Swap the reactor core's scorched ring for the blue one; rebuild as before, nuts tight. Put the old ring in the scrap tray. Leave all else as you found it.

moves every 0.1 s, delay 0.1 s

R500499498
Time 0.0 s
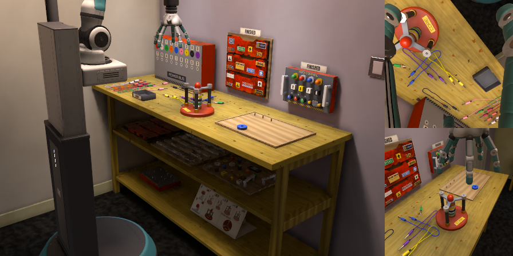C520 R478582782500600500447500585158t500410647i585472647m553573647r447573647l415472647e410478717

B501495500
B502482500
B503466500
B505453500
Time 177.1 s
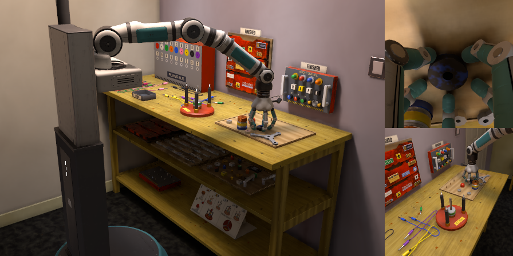C520 R588670717500600500454500411060t500462647i537488646m523531647r477530646l464488646e502555699

R497475499500495500500
R492467500500488500500
R484464501500483500500
R472467504500479500500
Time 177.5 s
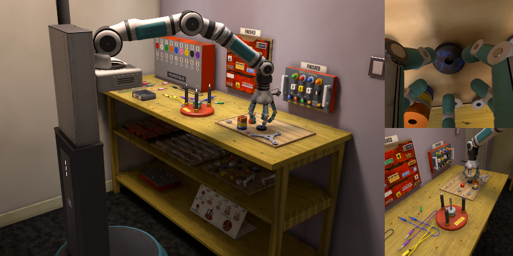C520 R587660717500600500462500407060t500462647i537488646m523531647r477530646l464488646e500545699

R462476505500477500500
R460487505500480500500
R464495504500485501500
R474500502500491501500
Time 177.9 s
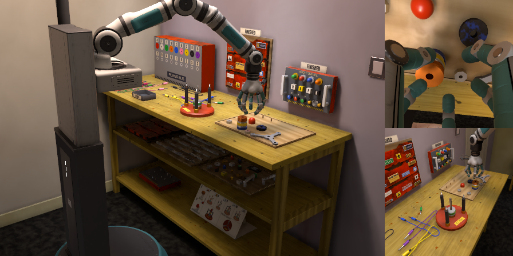C520 R573649719501600500492500400060t500462647i537488646m523531647r477530646l464488646e493525700

R485501501500495501500
R493500500
R497499500500499500500
hold
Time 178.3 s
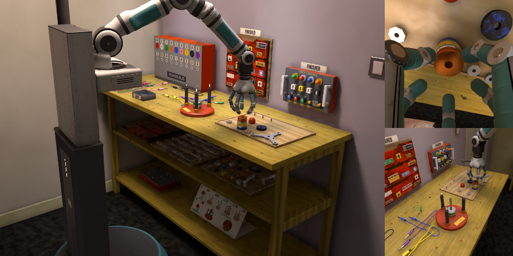C520 R565650720500600500502500400060t500462647i537488646m523531647r477530646l464488646e490521700

hold
R500505499
R499513499
R499524499
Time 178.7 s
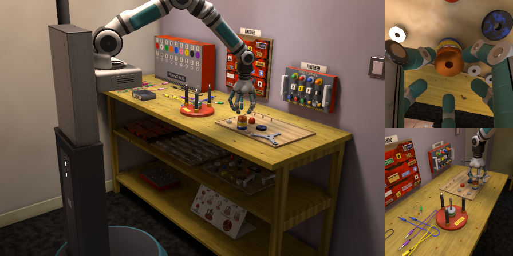C520 R565650720500600500502500400060t500462647i537488646m523531647r477530646l464488646e490521701

R499530500
R499528500
R499521500
R499516499
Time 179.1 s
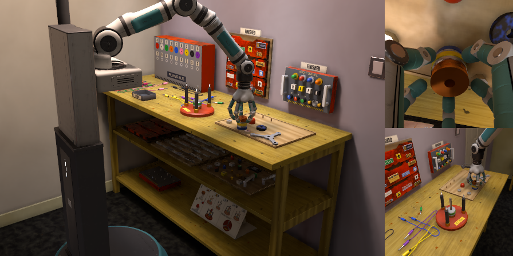C520 R565662720500600500502500400060t500462647i537488646m523531647r477530646l464488646e494529701

R498515499
R499513499
R499510500
R499506500
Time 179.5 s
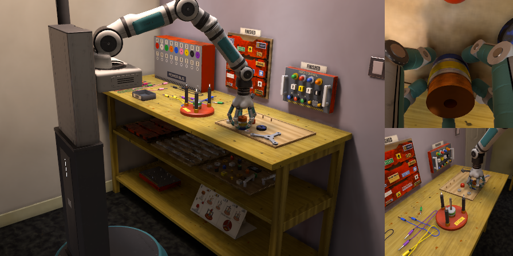C520 R565669720500600500502500400060t500462647i537488646m523531647r477530646l464488646e496533702

hold
hold
R499499499t500502500i499501500m499499500r501500500l501500500
Rt500505500i496502500m497496500r502497500l504501500
Rt500505500
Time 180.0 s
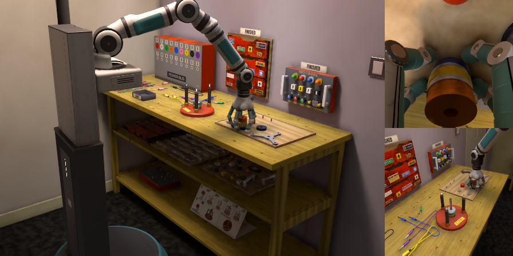C520 R565671720500600500502500400058t500463647i536488646m522530647r478530646l464488646e496534702

Rt500505500i495501500m497496500r502497500l504501500
Rt500505500i495501500m497496500r502497500l504501500
Rt500505500i495501500m497496500r502497500l504501500
Rt500505500i495502500m497496500r502497500l504502500
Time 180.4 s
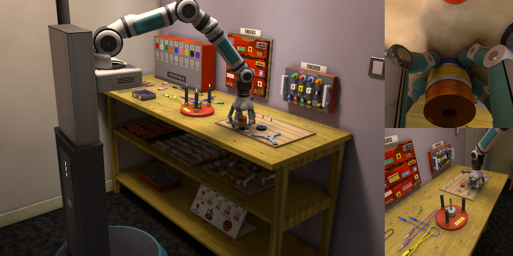C520 R565671720500600500502500400047t500470647i531490647m519525647r481526646l469490646e496534702

Rt500501500i498501500m498498500r503497500l504502500
Rt500501499r501500500l501500500
Rt500505498i494502497m496494497r503496498l505501498
Rt500508497i489503495m493490495r506492496l509503496
Rt500510496i487504494m492488494r508490495l512504495
Ri488504495
hold
hold
Rl511503495
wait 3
